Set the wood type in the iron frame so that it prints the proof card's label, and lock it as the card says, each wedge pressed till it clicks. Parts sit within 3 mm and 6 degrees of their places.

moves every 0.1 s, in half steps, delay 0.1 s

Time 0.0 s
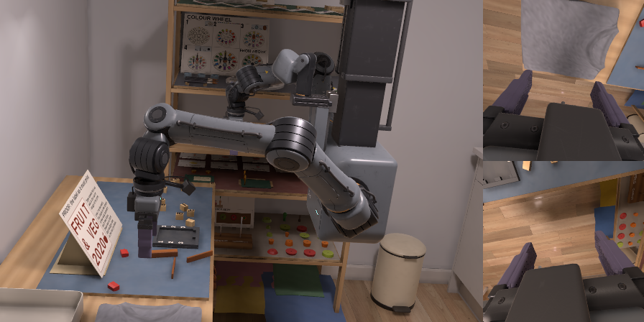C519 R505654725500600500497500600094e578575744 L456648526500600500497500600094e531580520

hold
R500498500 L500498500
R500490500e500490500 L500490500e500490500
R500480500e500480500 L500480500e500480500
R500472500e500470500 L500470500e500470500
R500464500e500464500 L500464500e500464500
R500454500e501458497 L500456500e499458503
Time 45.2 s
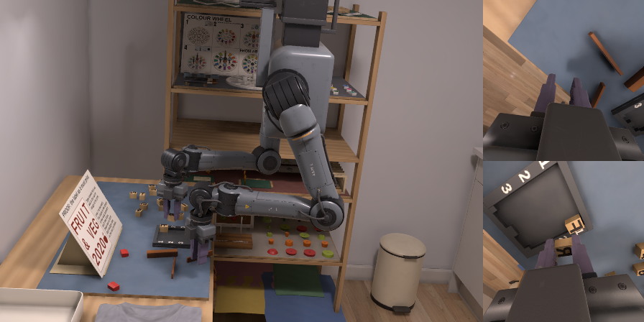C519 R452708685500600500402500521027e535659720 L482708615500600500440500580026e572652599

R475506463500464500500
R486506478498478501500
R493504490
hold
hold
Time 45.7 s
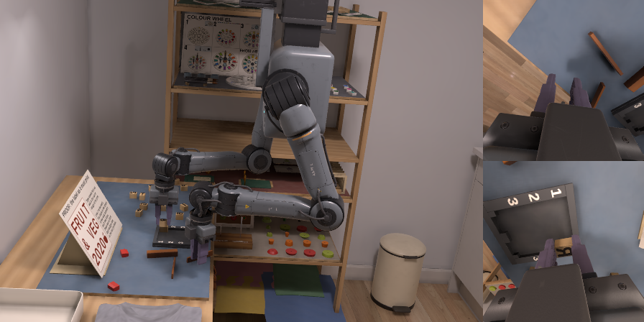C519 R448710677500600500400500497027e526658717 L482708615500600500440500580026e572652599

hold
R500514500
R500528500
R500532500
R500528500
R500520500
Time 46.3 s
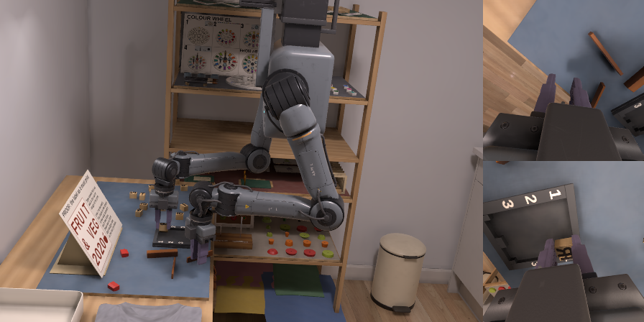C519 R448714677500600500400500498027e525658719 L482708615500600500440500580026e572652599

R501512502
R502506504
R500502504499500498510
R500500504499500498506
hold
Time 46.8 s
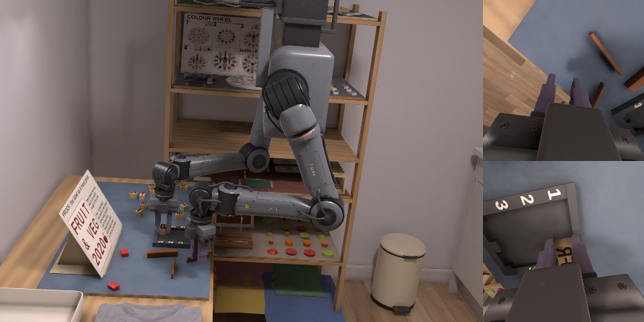C519 R448718678500600500400500497027e524658720 L483708615500600500440500580026e572652599

hold
hold
hold
hold
hold
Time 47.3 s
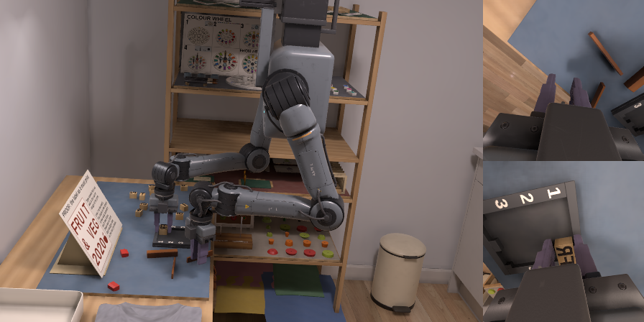C519 R448718678501600500400501497033e525658720 L482708615500600500440500580026e572652599

R500486500
R498474501
R497474508
R495480522500498500509
R490482546
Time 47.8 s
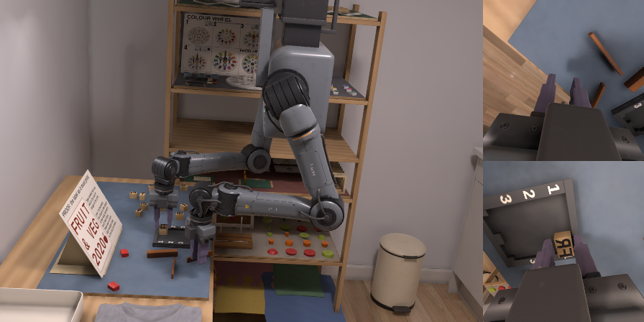C519 R447713680500600499400500497033e526658718 L482708615500600500440500580026e572652599

R483482569502498499500
R478486591502498499500
R474490608500496500500
R473494615
R471496616501496502500
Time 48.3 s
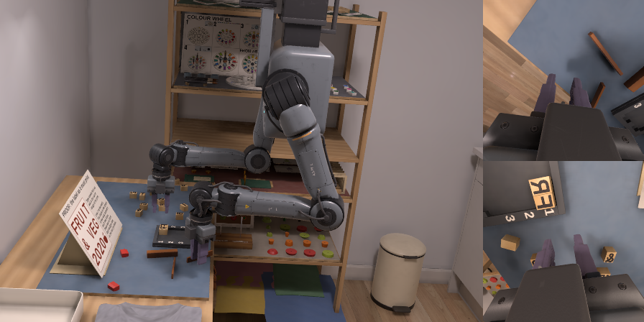C519 R442709703501600499400501494033e527658718 L482708615500600500440500580026e572652599

R471498616
R471500616502498499500
R471500616502496499500
R471500616
R472502613501498502500
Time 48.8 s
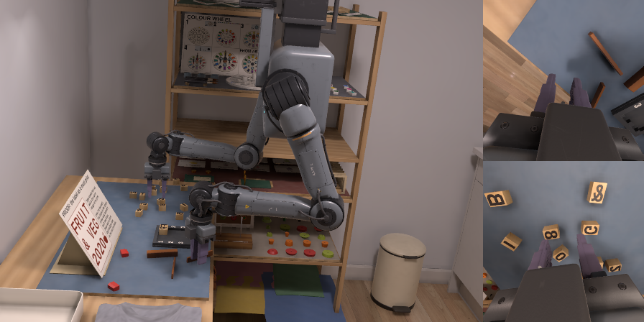C519 R433709735501600500400501491042e520657724 L482708615500600500440500580026e572652599

R474504613501496502500
R477504600
R481504583500498500500
R486506557
R491506535
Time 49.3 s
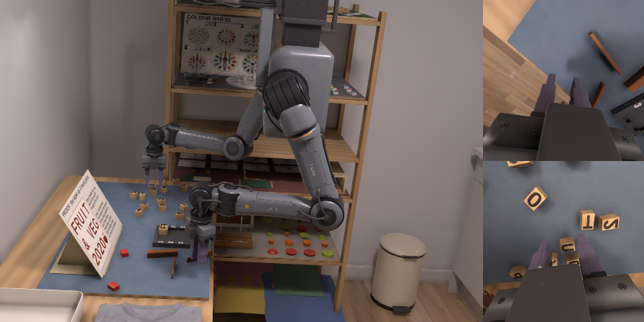C519 R427710761500600499401500489042e509654737 L482708615500600500440500580026e572652599

R496504515
hold
R500500500
hold
R500502500
R500516500
R500530500502498499500
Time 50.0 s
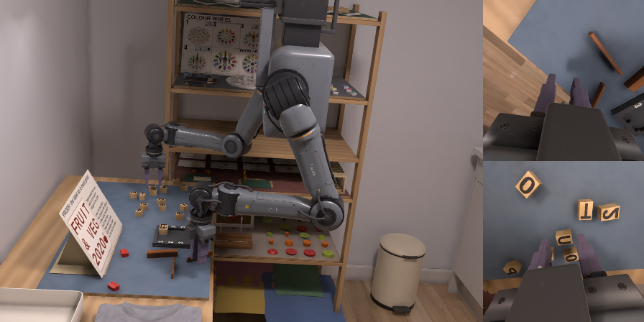C519 R426711766500600500401500489042e508653741 L482708615500600500440500580026e572652599

R501534502
R501532502
R500524500
R500512500
R499504498
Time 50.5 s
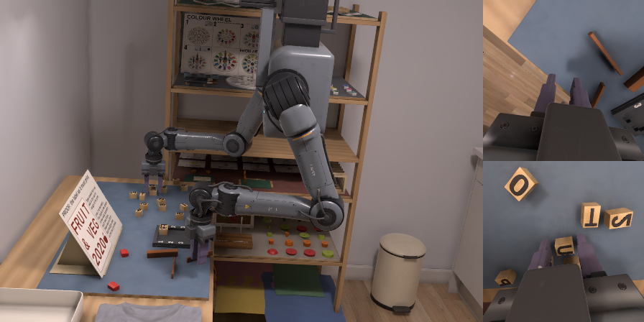C519 R426719766501600501401501488042e509652746 L482708615500600500440500580026e572652599

hold
R500500500
R500500500500500500477
hold
hold
hold
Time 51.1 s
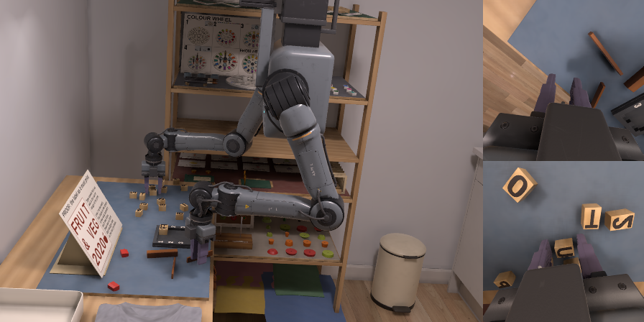C519 R426720766501600501401501488042e509652746 L482708615500600500440500580026e572652599

hold
hold
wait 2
R500484500
R499470498
R502468490
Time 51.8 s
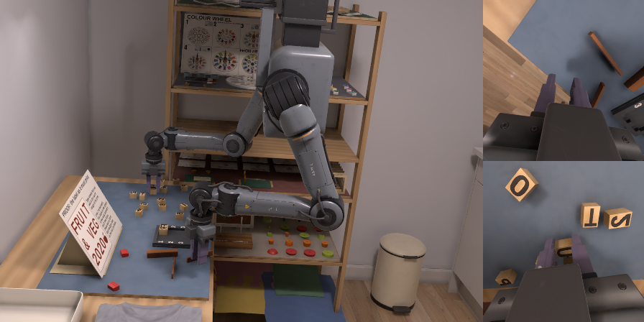C519 R426717766500600500401500488027e509652745 L482708615500600500440500580026e572652599

R505470478500502500500
R511472451
R517474426500502500500
R523480400500502500500
R528486382
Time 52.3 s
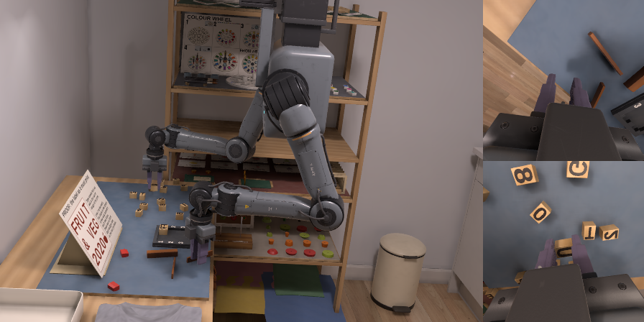C519 R429709753500600501401500489027e512655734 L482708615500600500440500580026e572652599

R528492378499504498500
R528498378
R528500378500504500500
R529500375
R527502376497504499500
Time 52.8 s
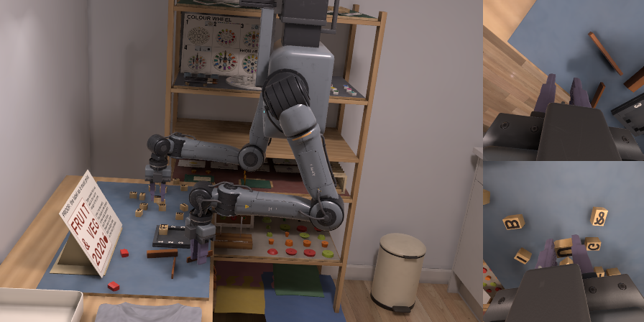C519 R436708722500600501400500492027e523658722 L482708615500600500440500580026e572652599

R528502378
R528504378500502500500
R529504379500504500500
R524506393
R519506410
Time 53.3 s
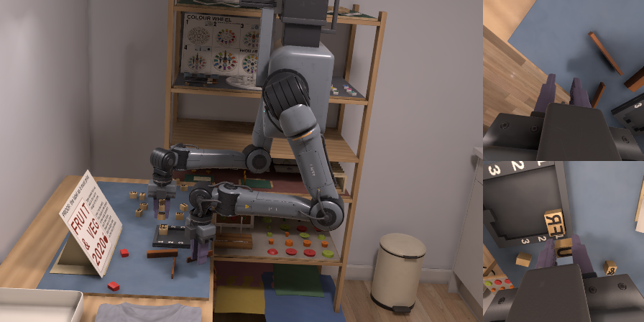C519 R445708685500600501400500496027e526658718 L482708615500600500440500580026e572652599

R514506439498502501500
R510504463
R503504483
R499500494
hold
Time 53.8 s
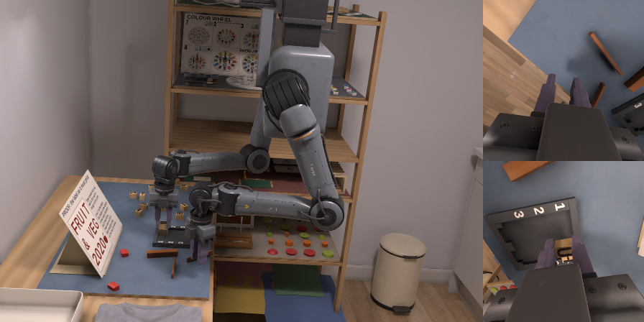C519 R448710672500600500400500497027e524657716 L482708615500600500440500580026e572652599

hold
R500514500
R500528500
R498532501
R498528501
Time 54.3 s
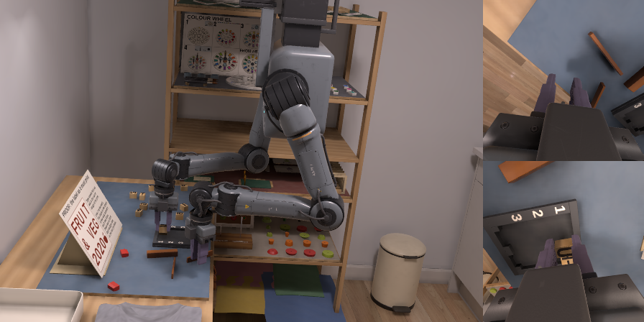C519 R448714672500600500400500497027e523657717 L482708615500600500440500580026e572652599

R501520502
R501512502
R500506504
R498502505500500500510
R500500504499500498506
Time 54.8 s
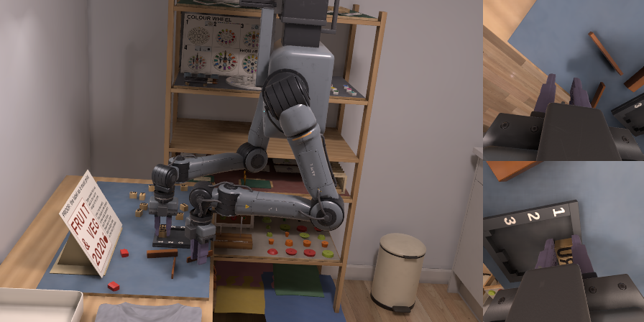C519 R448718672500600500400500497027e522657719 L482708615500600500440500580026e572652599

hold
hold
hold
hold
hold
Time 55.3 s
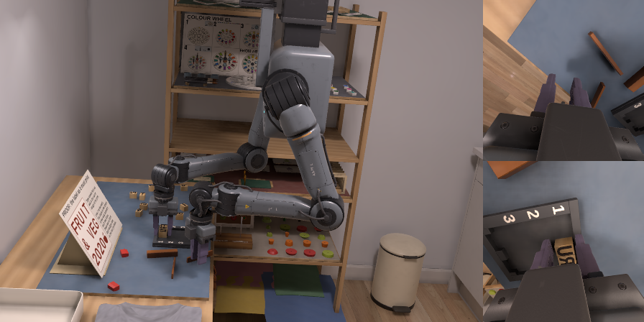C519 R448718673501600500400501497037e522657719 L482708615500600500440500580026e572652599

hold
hold
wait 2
R500486500
R501474502
R502474510500504500500
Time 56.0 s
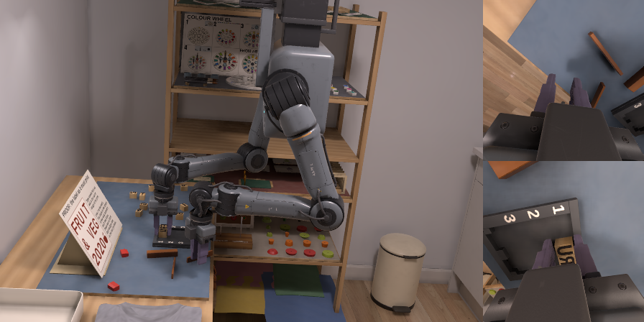C519 R448717673501600500400501497033e523657718 L482708615500600500440500580026e572652599

R504478523500510500509
R509480544502518499500
R513482569502528499500
R520486592500538500500
R522490606500544500500
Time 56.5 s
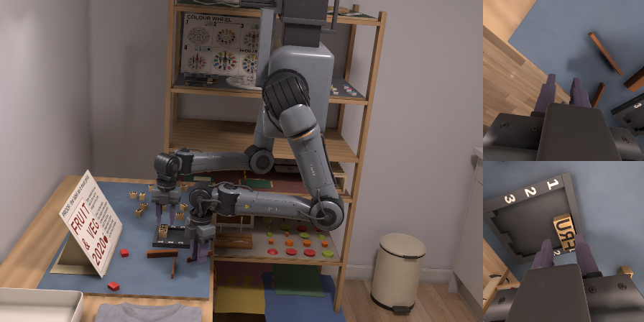C519 R449710680501600500400501507036e530659718 L482708615500600500440500580026e572652599

R522496613500546500500
R521500615502546499500
R523502615502546499500
R522502611503546501500
R520504598503540501500
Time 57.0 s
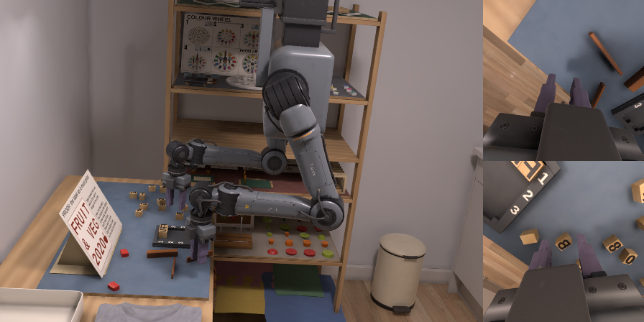C519 R455709711501600499412501548042e544659721 L482708615500600500440500580026e572652599

R516506583500534500500
R508506558500524500500
R507508534502514499500
R503506516
R502502504500502500500
